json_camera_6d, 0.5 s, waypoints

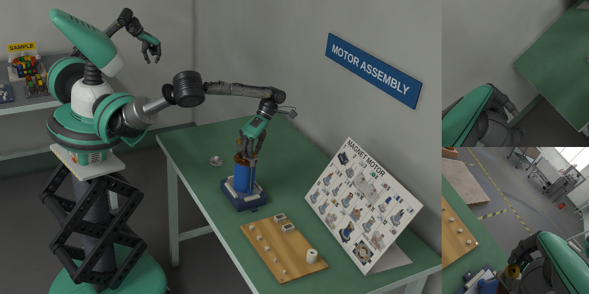R 115 25 1678, -5 84 54, -72 34 -60, 18, tips 12 27 124, 23 59 124, 7 60 125, -10 43 56, -22 42 51. L -305 -385 2097, -4 84 54, -97 10 -24, 8, tips 15 -31 124, 15 -63 126, 7 -44 74, -10 -40 66, -22 -39 59. Base. Camera 1161, 3 -84 -54
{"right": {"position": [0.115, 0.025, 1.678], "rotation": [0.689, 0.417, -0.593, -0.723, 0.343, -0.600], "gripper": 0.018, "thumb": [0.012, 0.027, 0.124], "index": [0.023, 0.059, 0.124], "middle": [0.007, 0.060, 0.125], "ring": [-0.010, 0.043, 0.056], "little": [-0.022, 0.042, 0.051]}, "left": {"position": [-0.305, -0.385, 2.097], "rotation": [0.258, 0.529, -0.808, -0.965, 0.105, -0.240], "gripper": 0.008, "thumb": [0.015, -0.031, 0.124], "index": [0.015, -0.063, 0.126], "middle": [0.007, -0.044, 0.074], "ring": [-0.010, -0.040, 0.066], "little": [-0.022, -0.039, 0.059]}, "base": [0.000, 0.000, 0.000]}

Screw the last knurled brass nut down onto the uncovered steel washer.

{"right": {"position": [0.114, 0.027, 1.676], "rotation": [0.688, 0.416, -0.594, -0.724, 0.338, -0.602], "gripper": 0.022, "thumb": [0.011, 0.025, 0.123], "index": [0.023, 0.061, 0.124], "middle": [0.007, 0.062, 0.125], "ring": [-0.010, 0.043, 0.056], "little": [-0.021, 0.041, 0.052]}, "left": {"position": [-0.305, -0.385, 2.096], "rotation": [0.258, 0.530, -0.808, -0.965, 0.105, -0.240], "gripper": 0.007, "thumb": [0.015, -0.031, 0.124], "index": [0.015, -0.062, 0.125], "middle": [0.007, -0.044, 0.074], "ring": [-0.010, -0.040, 0.066], "little": [-0.021, -0.039, 0.059]}, "base": [0.000, 0.000, -0.001]}
